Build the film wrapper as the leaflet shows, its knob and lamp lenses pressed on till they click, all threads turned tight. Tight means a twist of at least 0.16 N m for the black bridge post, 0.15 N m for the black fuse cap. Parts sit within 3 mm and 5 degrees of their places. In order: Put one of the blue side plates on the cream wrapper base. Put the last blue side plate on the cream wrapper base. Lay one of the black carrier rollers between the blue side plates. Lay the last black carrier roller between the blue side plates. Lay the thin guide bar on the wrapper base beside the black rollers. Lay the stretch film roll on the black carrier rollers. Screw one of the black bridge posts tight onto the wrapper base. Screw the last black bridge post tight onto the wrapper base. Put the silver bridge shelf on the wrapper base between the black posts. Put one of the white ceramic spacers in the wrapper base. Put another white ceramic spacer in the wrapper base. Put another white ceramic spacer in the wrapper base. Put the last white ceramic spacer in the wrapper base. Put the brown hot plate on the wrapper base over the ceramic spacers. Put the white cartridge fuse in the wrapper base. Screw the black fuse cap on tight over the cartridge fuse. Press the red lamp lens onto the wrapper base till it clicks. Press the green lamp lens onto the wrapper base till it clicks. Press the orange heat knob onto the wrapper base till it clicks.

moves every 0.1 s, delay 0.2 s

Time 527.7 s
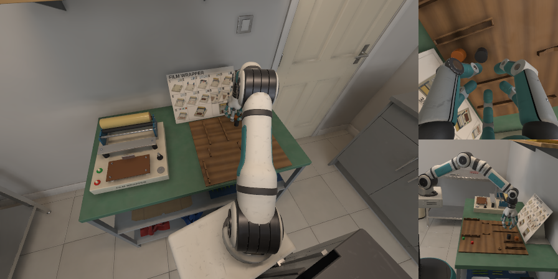C550 R537679444500600500419500442044t500470647i528491647m517524646r482524647l471490647e532571353

R508503504501495500500
R503500500500498500500
R500499499
hold
R499499499
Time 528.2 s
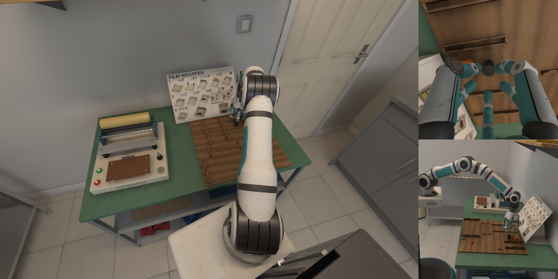C550 R543683448500600500426500432044t500470647i528491647m517524646r482524647l471490647e534576356

hold
R499499499
R498499498
hold
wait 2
R500506499
